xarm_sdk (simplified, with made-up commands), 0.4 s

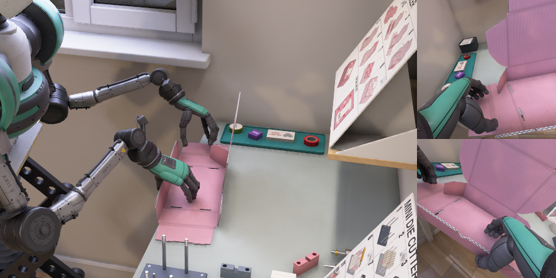R 422 60 820, 0 22 -98, 100 0 1, 55, tips 17 13 124, 21 84 126, 4 84 125, -11 86 122, -28 87 110. L 475 290 843, 5 -41 -91, -99 -11 -1, 60, tips 15 -10 125, 21 -83 125, 4 -85 125, -13 -85 122, -26 -83 111. Base. Camera 504 -1256 1704, 0 88 -48, 100 1 2
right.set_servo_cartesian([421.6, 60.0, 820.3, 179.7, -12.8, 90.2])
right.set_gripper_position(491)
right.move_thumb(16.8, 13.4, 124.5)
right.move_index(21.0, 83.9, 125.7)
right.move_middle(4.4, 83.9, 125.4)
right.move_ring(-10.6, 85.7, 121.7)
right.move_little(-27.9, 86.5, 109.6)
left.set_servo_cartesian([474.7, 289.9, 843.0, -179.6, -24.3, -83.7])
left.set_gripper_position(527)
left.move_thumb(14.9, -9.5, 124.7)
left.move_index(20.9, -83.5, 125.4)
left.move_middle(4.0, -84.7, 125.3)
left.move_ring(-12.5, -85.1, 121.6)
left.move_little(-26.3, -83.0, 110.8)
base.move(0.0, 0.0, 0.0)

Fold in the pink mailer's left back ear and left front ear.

right.set_servo_cartesian([418.7, 60.5, 813.4, 181.0, -12.8, 89.9])
right.set_gripper_position(358)
right.move_thumb(16.9, 15.4, 124.4)
right.move_index(21.0, 83.8, 125.7)
right.move_middle(4.0, 79.3, 126.1)
right.move_ring(-10.5, 85.5, 121.6)
right.move_little(-27.9, 86.4, 109.6)
left.set_servo_cartesian([439.1, 294.9, 834.3, -179.6, -24.1, -81.8])
left.move_thumb(15.4, -9.4, 124.6)
left.move_index(20.9, -83.9, 125.0)
left.move_middle(4.0, -84.5, 125.3)
left.move_ring(-12.6, -85.4, 121.7)
left.move_little(-27.3, -87.1, 108.7)
